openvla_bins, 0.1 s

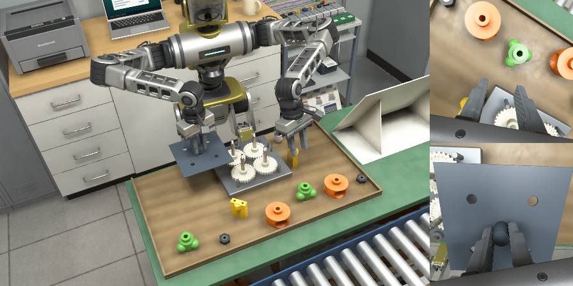R -49 15 1358, 9 74 66, -80 45 -40, 21. L 260 18 1321, 24 84 49, -77 47 -42, 37. Base. Camera 1065, -9 -74 -66

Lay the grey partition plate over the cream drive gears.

144 120 126 128 128 128 20 145 136 126 129 135 134 85 128 128 128
